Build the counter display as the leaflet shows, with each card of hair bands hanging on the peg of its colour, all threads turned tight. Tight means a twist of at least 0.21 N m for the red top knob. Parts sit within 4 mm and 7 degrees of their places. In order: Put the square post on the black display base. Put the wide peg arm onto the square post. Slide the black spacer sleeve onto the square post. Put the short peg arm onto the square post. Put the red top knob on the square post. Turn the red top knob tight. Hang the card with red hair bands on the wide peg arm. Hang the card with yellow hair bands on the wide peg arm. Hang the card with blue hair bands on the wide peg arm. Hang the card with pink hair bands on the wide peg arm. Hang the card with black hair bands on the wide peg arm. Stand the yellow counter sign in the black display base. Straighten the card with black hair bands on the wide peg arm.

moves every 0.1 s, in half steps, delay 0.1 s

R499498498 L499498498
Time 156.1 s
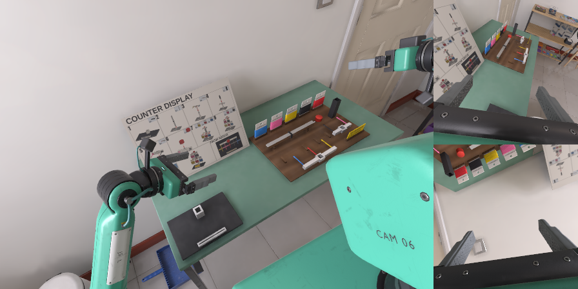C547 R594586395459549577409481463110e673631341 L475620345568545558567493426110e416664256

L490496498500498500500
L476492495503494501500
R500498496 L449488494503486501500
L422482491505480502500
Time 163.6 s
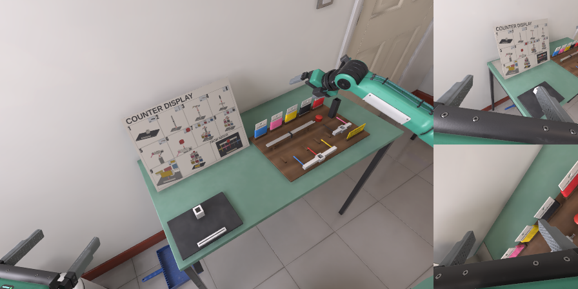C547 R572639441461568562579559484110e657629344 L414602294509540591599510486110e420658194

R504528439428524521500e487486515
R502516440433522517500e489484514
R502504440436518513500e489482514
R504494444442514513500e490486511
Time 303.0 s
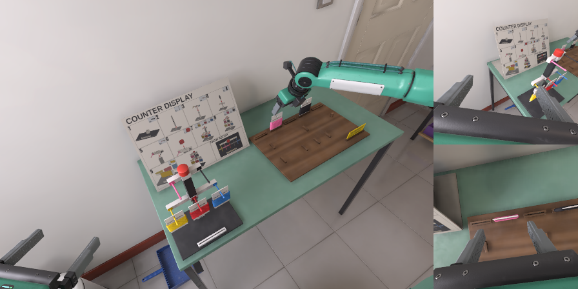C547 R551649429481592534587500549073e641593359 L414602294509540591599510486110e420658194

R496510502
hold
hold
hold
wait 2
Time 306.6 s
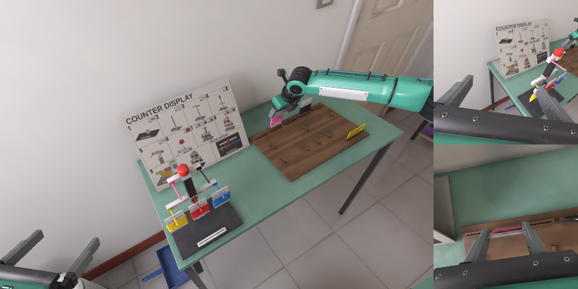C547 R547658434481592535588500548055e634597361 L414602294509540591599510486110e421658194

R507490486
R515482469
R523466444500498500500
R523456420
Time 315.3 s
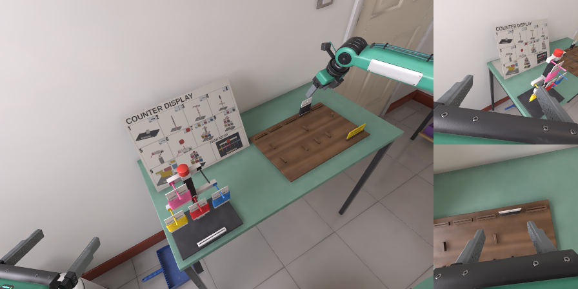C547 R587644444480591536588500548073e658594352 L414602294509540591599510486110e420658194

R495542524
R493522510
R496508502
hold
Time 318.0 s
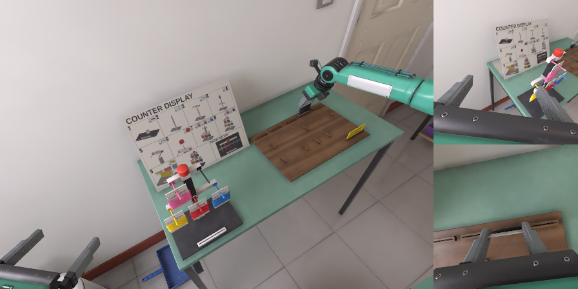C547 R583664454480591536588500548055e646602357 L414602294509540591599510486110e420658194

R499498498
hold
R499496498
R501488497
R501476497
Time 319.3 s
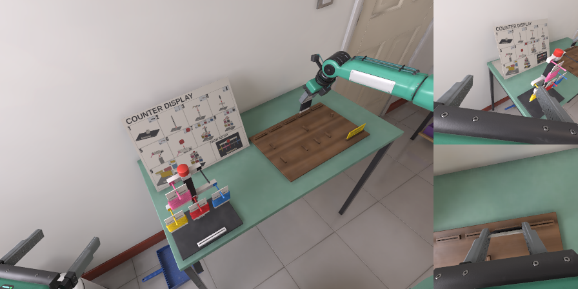C547 R583658454480591536588500548055e647600357 L414602294509540591599510486110e420658194

R521466445
R522456420500498500500
R498454402e558480468
R466460393e540480476
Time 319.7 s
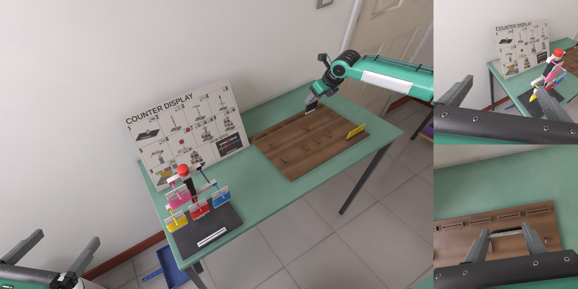C547 R587652443480591537588499548055e658598351 L414602294509540591599510486110e420658194

R436468390e516484491
R422472392e500488500
R415476393e487490510
R415476393
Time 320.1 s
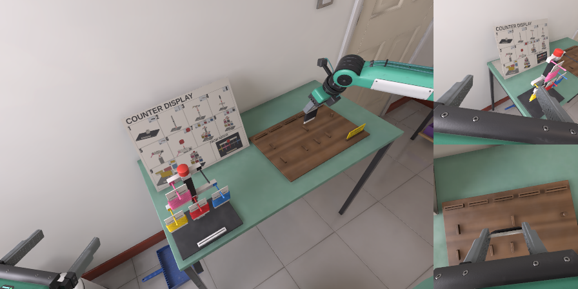C547 R575645421480591537587499549055e664594348 L414602294509540591599510486110e420658194

R414476394500498500500
R414474394
R414476394e448486530
R416476395498498501500
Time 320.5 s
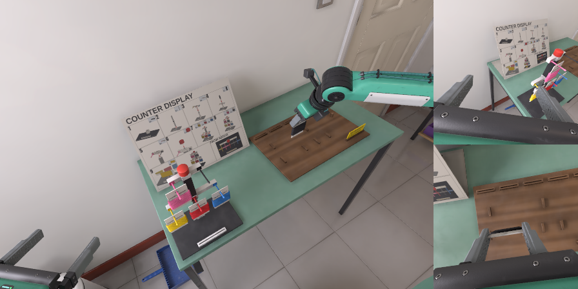C547 R557640398480591537587499549055e658592352 L414602294509540591599510486110e420658194

R417474397
R417476397
R416476395e408482534
R416476395e396478531
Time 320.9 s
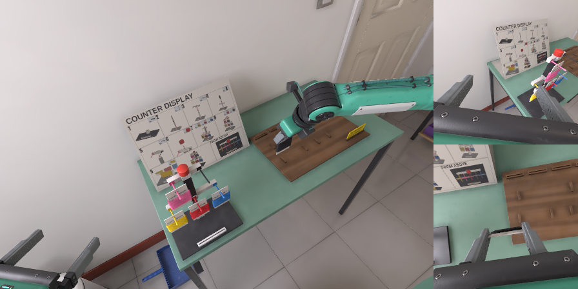C547 R539635376480591536587500550055e643590359 L414602294509540591599510486110e420658194

R419474396500498500500e391480526
R419476396e382480520
R417476397e374474512
R417476397
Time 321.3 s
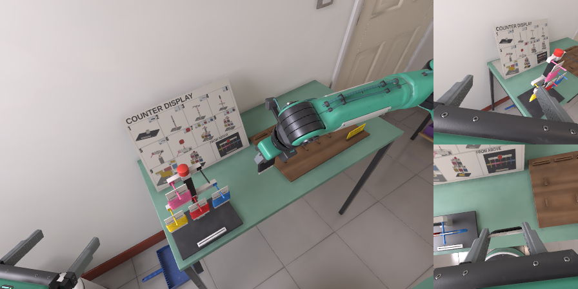C547 R521630354480591537587499550055e620585364 L414602294509540591599510486110e420658194

R419476396
R420474398
R422476408
R426480426e393476471
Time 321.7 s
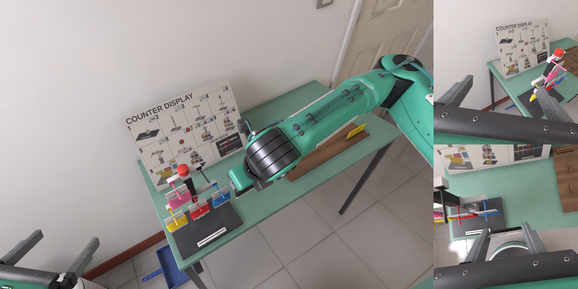C547 R502625332480591537587499550055e590579363 L414602294509540591599510486110e420658194

R433484466e426484476
R443488505501498502500
R463494525
R479496527
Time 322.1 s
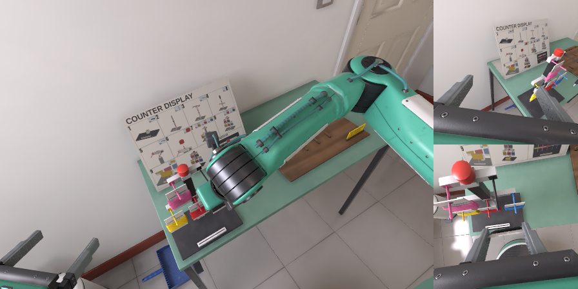C547 R487622323480591537586499550055e573576358 L414602293509540591599510486110e420658194

R492498517
hold
R502498499
hold
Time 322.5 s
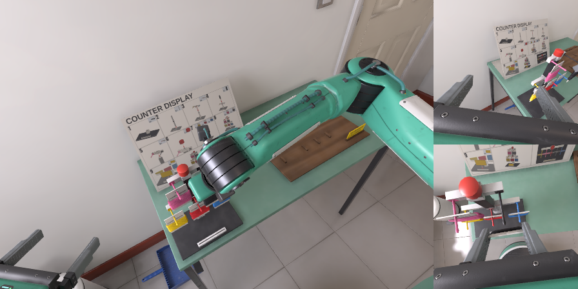C547 R484621327479591537586499551055e573577358 L414602293509540591599510486110e420658194

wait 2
R504498500
hold
R504498500
hold
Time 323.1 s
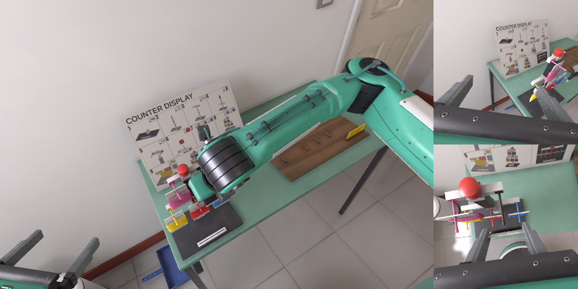C547 R484621327479591537586499551055e573576358 L414602294509540591599510486110e420658194

hold
hold
R498498505499500498500
R493498514
R492498517
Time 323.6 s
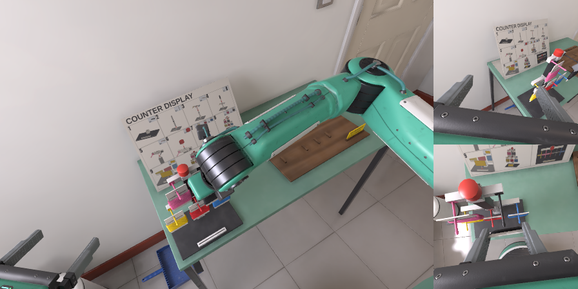C547 R483621328480591536586499551055e573577358 L414602293509540591599510486110e420658194

R493498518500502500500
R490498522
R490500522
R489500520
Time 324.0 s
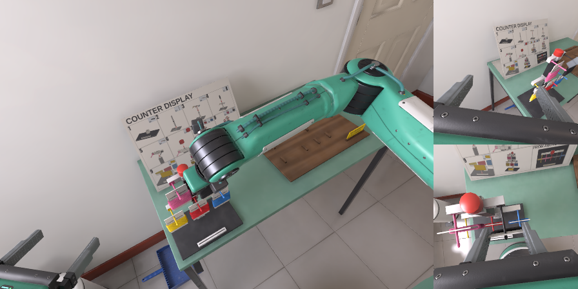C547 R481621333481591536587499550055e573577358 L414602294509540591599510486110e420658194

R492500517
R498500510
R501498502
hold
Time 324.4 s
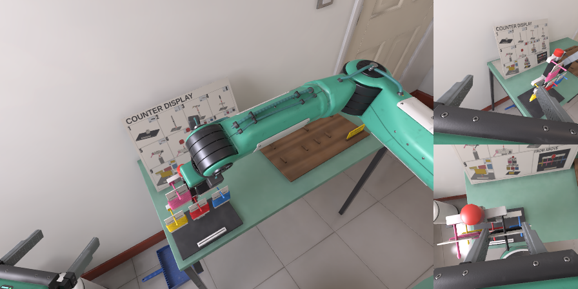C547 R479622336481591536587499550055e572578358 L414602294509540591599510486110e420658194

hold
R504496498497500497500
R505494496491498495500
R504496494491498495500
R504498494491500495500
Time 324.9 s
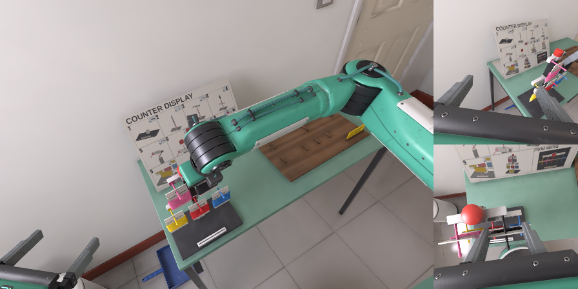C547 R479621335482592533586498551055e572578358 L414602293509540591599510486110e420658194

R505498496
hold
R504498498
hold
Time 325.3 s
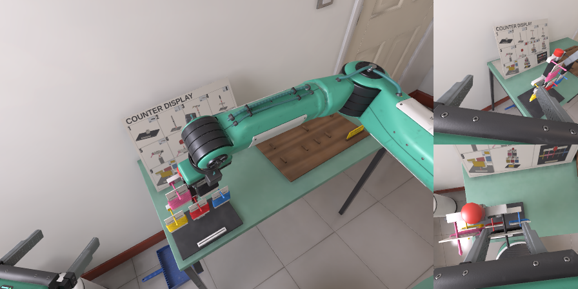C547 R479621335484594530586498551055e572579358 L414602294509540591599510486110e420658194

R502498499500500500511
hold
hold
R504498498
R505498496
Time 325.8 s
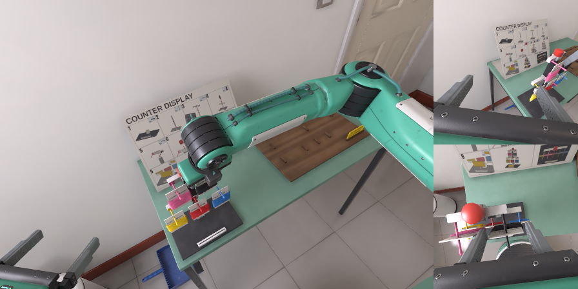C547 R479621335484594530586498551066e572579358 L414602294509540591599510486110e420658194

R510494487
R517488475e502488499
R532480459e506482499
R547478453500500500540e514484502
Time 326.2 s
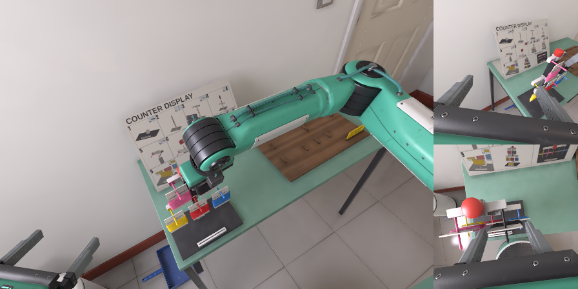C547 R481620332484594530586498551066e572577358 L414602294509540591599510486110e420658194

R563488474500500500540
R579502506500500500540
R597514540500500500519
R608520557500502500500
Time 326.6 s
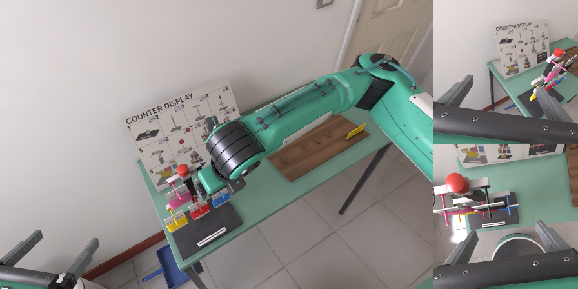C547 R493618327484594530586498551107e580576360 L414602293509540591599510486110e420658194

R615524563e633522520
R615524563
R615524563
R613524564
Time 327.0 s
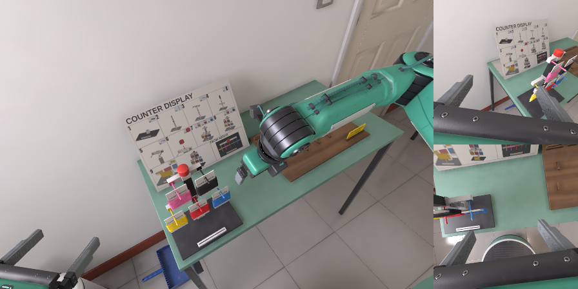C547 R517623341484594530586499550108e609581365 L414602294509540591599510486110e420658194

R614524565501502502500
R613524564e645522462
R615524563
R613522564502500499500
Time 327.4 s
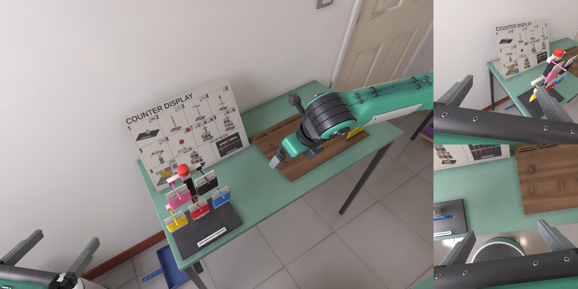C547 R541629355483594530587500550108e640587360 L414602294509540591599510486110e420658194

R613524564
R613524564502502499500
R614522565e602510424
R613522564e590504423
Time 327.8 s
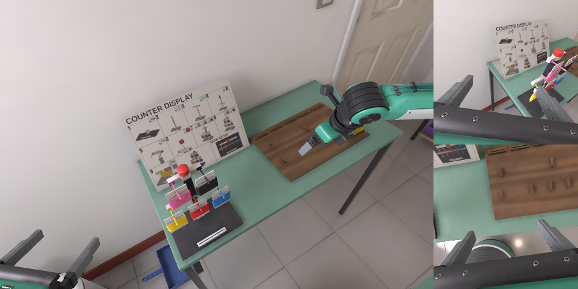C547 R562634367483594531587499550108e667592345 L414602294509540591599510486110e420658194

R613524564501502502500e579504421
R613524564e566504427
R613524564e553502433
R613522564
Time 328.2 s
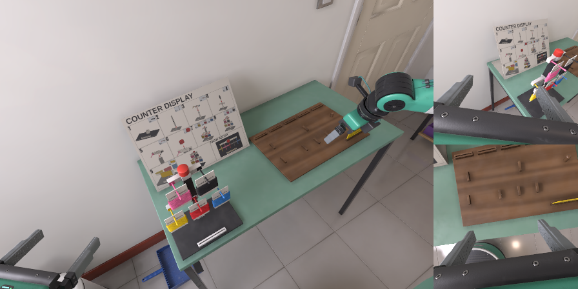C547 R590640383482593531587500549108e685593328 L414602294509540591599510486110e420658194

R613524564502502499500
R611526562
R597534562
R581546560503500501500
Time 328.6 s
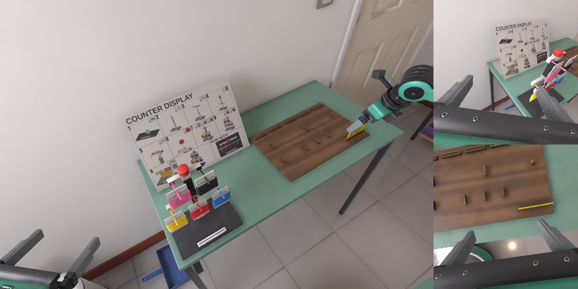C547 R614646397482593532587500549108e693593317 L414602294509540591599510486110e420658194

R554558553
R529562542502502499500
R508550527
R498534514
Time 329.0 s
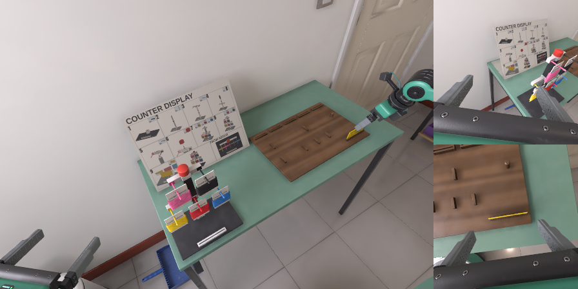C547 R627658409482593532588500548108e693594317 L414602294509540591599510486110e420658194

R497516503
hold
hold
hold
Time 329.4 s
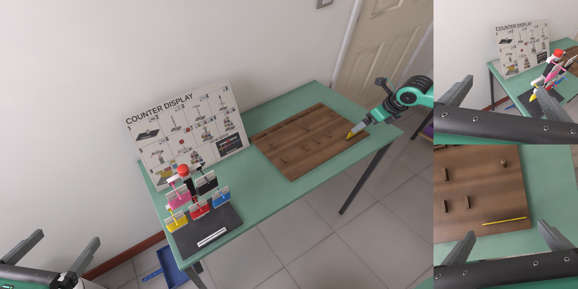C547 R627663411482593533588500548108e692595319 L414602294509540591599510486110e420658194

hold
hold
R497498499
R497498497
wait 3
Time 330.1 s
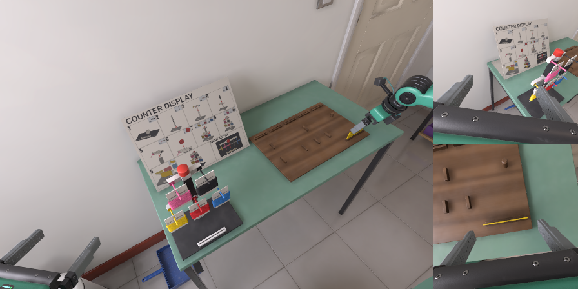C547 R627663411482593533588500548108e691595319 L414602294509540591599510486110e420658194

R497512503500500500495
R492526508
R490536513501500502500
R492538512
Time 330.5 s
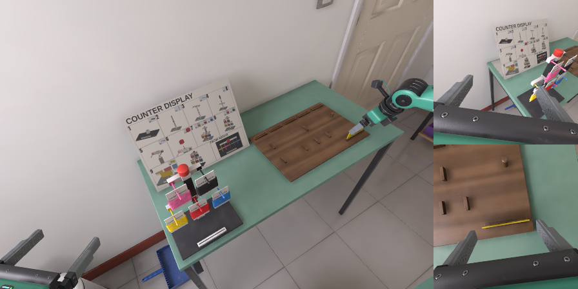C547 R626666412482593533588500548103e690596320 L414602294509540591599510486110e420658194

R494536511
R493528510e487504519
R497514503e492496512
Re497498503
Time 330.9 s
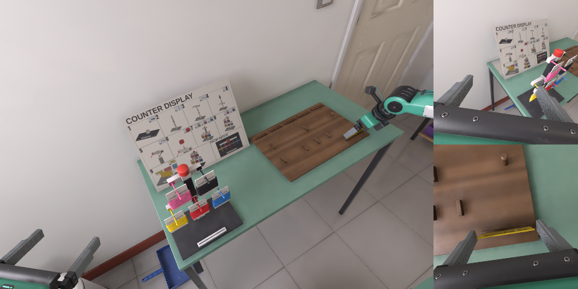C547 R624674415482593533588500548103e688598324 L414602294509540591599510486110e420658194

hold
R499498498500500500491
hold
R499498498500500500491
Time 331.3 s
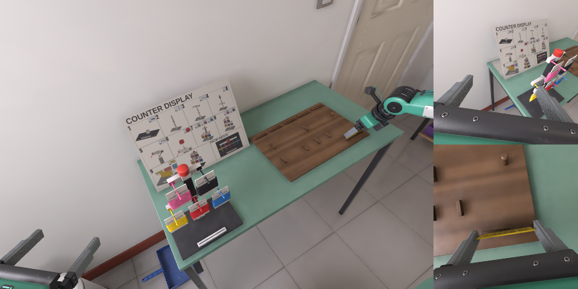C547 R624674415482593533588500548094e688597324 L414602294509540591599510486110e420658194

hold
R501498497500500500491
hold
R499496498
R499488498
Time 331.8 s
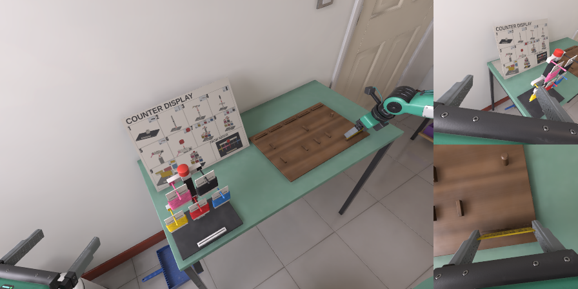C547 R624674415482593533588500548089e688597324 L414602294509540591599510486110e420658194

R501476497
R501472497
R499474498
R500482500
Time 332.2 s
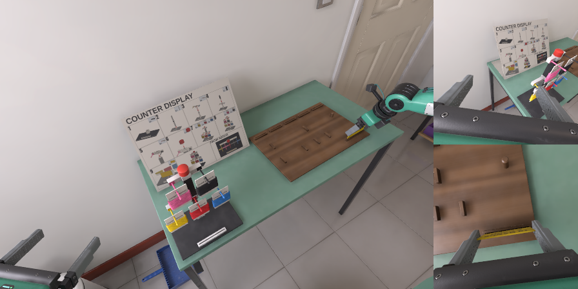C547 R624670415482593533588500548089e688597324 L414602294509540591599510486110e420658194

hold
hold
hold
hold
R498484496
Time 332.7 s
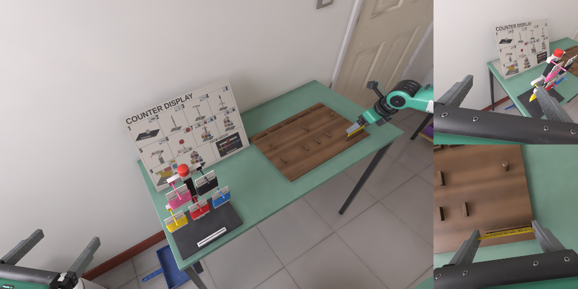C547 R624668415482593533588500548089e688597323 L414602294509540591599510486110e420658194

R492468492
R472462477
R447464460
R419478442
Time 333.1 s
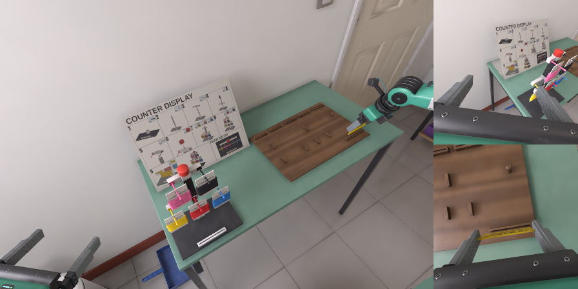C547 R622664413482593533588500548089e689596323 L414602294509540591599510486110e420658194

R400492426
R390500420
R387498417e469504540
R388498416e458502549
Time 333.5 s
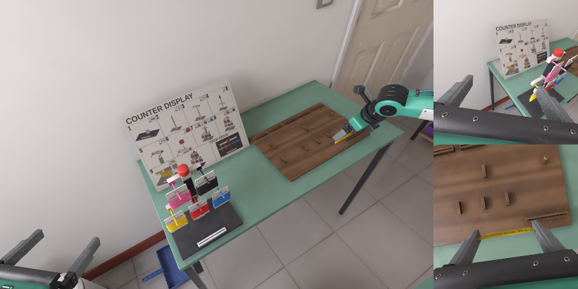C547 R601661398482593533588500548089e686597326 L414602294509540591599510486110e420658194

R389498418
R388500416
R388500416
R388500416
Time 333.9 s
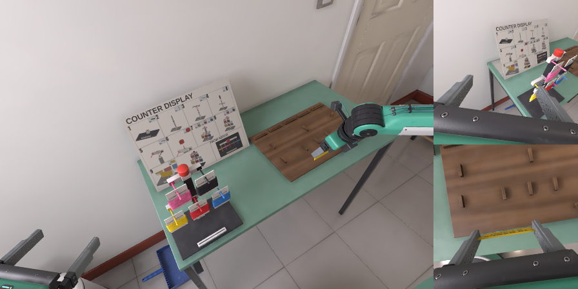C547 R580661383482593533588500548089e676598337 L414602294509540591599510486110e420658194

R389500418
R388500416e388518569
R388500416e373516565
R389500418e366520557
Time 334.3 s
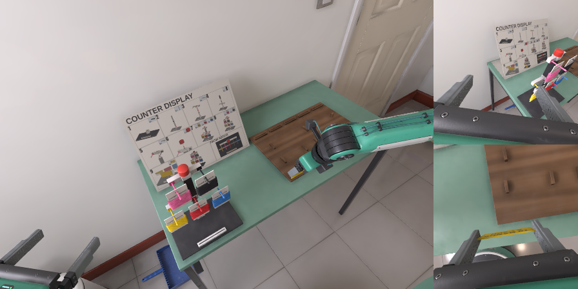C547 R553661363482593533588500548089e655603352 L414602294509540591599510486110e420658194

R388500416e355524547
R389498418e349524534
R389498418e343522521
R391500417e344520508
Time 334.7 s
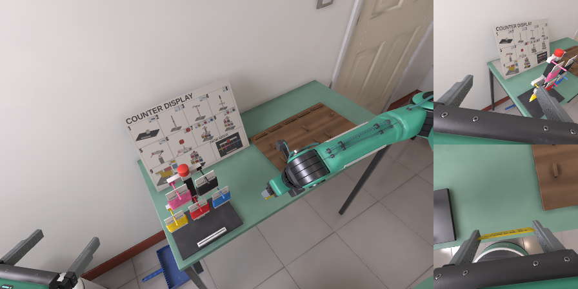C547 R529661346482593533588499548089e624608363 L414602294509540591599510486110e420658194

R391500417e344516495
R391498417501500502500e348514482
R392498419e353516469
R394500424e367512462
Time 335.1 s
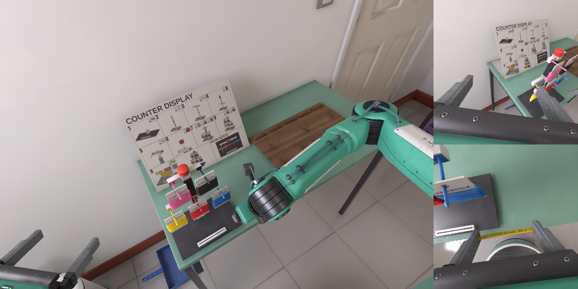C547 R507662330483593534588499548089e590611362 L414602294509540591599510486110e420658194

R400504433e379510455
R418514464e416508463
R437524497
R460526518
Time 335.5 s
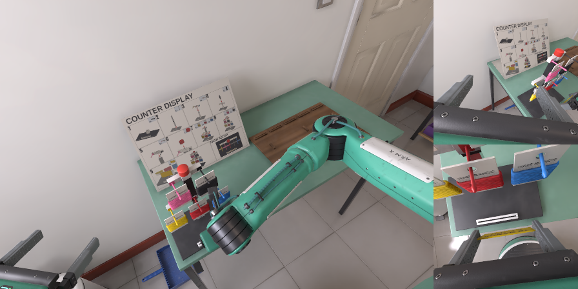C547 R483663315483592534588499547089e565613354 L414602293509540591599510486110e420658194

R480522524
R494512516
R501502506
hold
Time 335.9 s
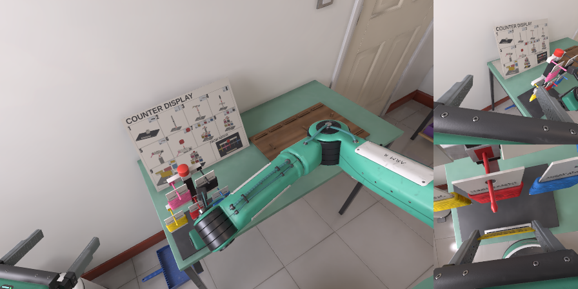C547 R476668318482592534588500548089e563615352 L414602294509540591599510486110e420658194

hold
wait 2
R504498500
hold
R504500500
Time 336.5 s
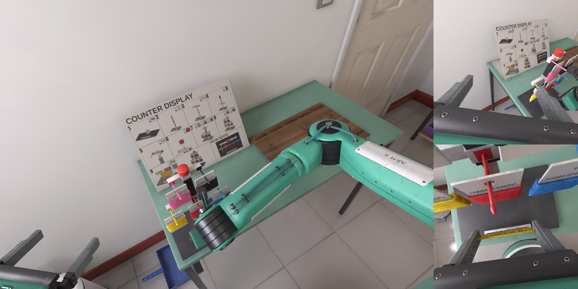C547 R477668318482592534588500548089e563615352 L414602293509540591599510486110e420658194

hold
hold
hold
R503502497508500508500
R503508497515500513500
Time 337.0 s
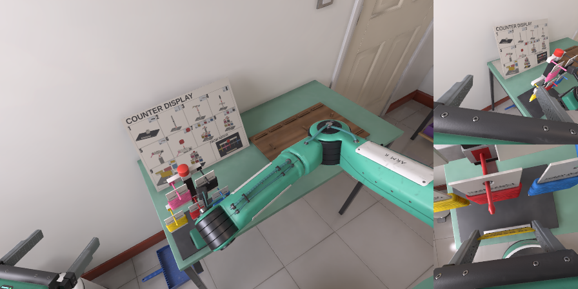C547 R477668318482592534588500548089e564615353 L414602294509540591599510486110e420658194

R504510494517500514500
R505508496516500512500
R505506496510500509500
R504504498506500504500
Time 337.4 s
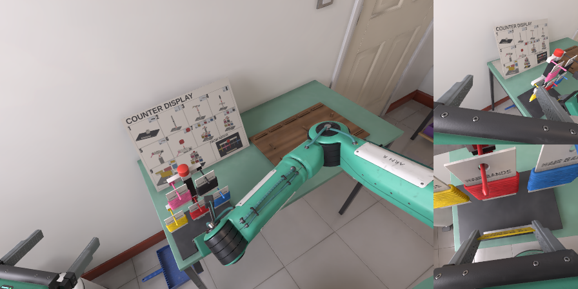C547 R477670318473586544588503548089e564617352 L414602293509540591599510486110e420658194

R504502498
R504502498
R504502498498500496500
R504504498497500493500
